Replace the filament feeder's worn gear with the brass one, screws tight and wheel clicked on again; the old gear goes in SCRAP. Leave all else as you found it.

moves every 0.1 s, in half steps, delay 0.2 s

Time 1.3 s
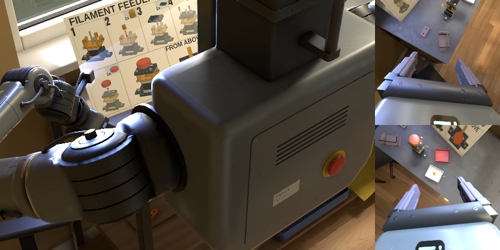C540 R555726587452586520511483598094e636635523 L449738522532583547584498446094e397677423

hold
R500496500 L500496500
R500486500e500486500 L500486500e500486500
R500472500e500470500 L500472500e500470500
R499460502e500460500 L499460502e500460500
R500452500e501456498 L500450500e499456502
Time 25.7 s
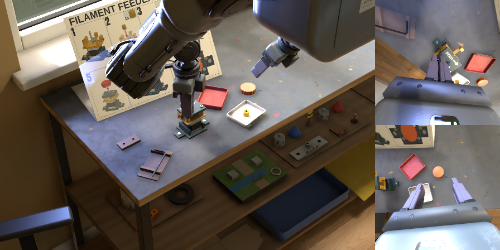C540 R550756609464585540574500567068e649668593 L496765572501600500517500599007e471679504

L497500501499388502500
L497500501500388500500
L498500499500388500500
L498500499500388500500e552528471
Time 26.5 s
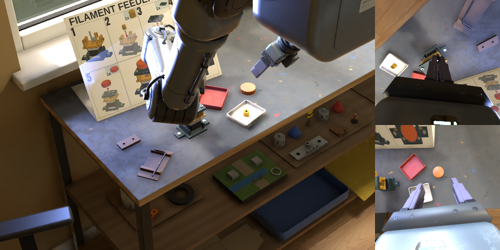C540 R550756609464585540574500567068e649668593 L496765572500600500400500501007e490690494

L498500499500388500500
L500500500500390500500
L500500500500390500500
L500500500500388500500
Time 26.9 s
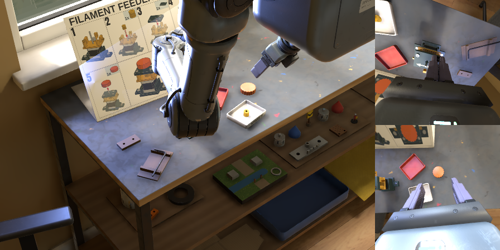C540 R550757609464585540574500567068e649668593 L496765572500600500434500425007e499694488

L500500500500388500500
L500500500502394501510
L500500500502424501506
L500502500501458498500
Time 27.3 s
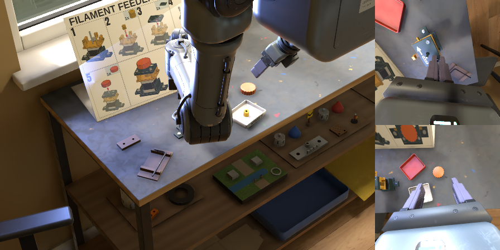C540 R550757609464585540574500567068e649668593 L496765572500600499514499401007e505695484

L499502502500484500500
hold
hold
L502498501
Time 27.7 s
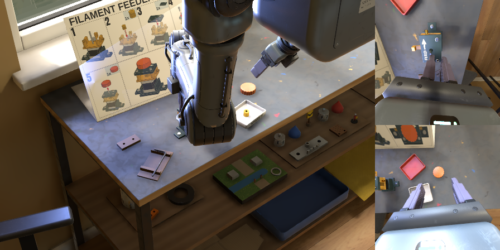C540 R550756609464585540574500567068e649668593 L495766572500600500542500409013e507695484

hold
hold
hold
L500500500500524500500
L500500500500550500500
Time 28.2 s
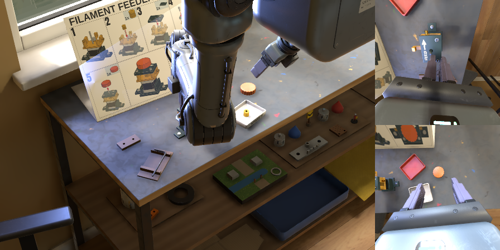C540 R550756609464585540574500567068e649668593 L496765572500600500541500409013e507695484

L499500502500578500500
L499500502501602498500e477496511
L500500500501610498500
L498500499500612500500
